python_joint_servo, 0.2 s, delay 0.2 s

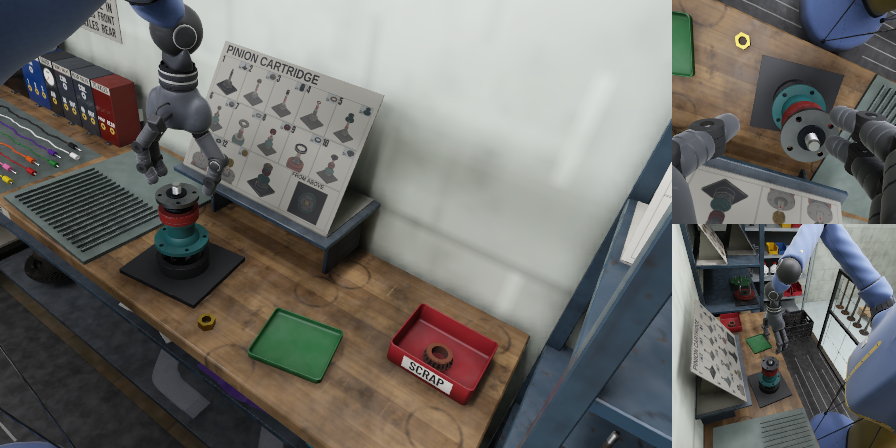R joints 128 17 -105 120 -66 32 51, 559 70 270, -4 3 -100, -81 58 5, 83, tips 0 -53 177, 15 52 178, -15 52 178. Torso joints 672. Base. Camera 528 -716 744, 33 74 -59, 94 -33 11
arm.servo_j([2.239, 0.295, -1.834, 2.089, -1.146, 0.553, 0.886])
arm.gripper.move(0.083)
arm.move_thumb(0.000, -0.053, 0.177)
arm.move_index(0.015, 0.052, 0.178)
arm.move_middle(-0.015, 0.052, 0.178)
torso.move(0.672)
base.move(0.000, 0.000, 0.000)

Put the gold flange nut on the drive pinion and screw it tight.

arm.servo_j([2.270, 0.425, -1.970, 2.175, -1.130, 0.498, 0.187])
arm.gripper.move(0.052)
arm.move_thumb(0.000, -0.039, 0.177)
arm.move_index(0.015, 0.033, 0.178)
arm.move_middle(-0.015, 0.033, 0.178)
torso.move(0.674)
base.move(0.000, 0.000, 0.001)
